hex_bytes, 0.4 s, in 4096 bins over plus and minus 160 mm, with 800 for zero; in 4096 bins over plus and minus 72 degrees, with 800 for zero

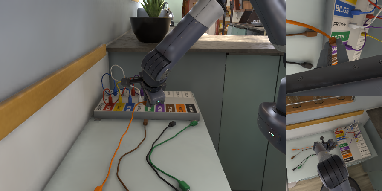R 17 300 928, -9 70 71, -38 -68 63, 13. Base. Camera 383, 0 29 96, 100 0 0

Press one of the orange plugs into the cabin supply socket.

527787869850845C72FFE800800800
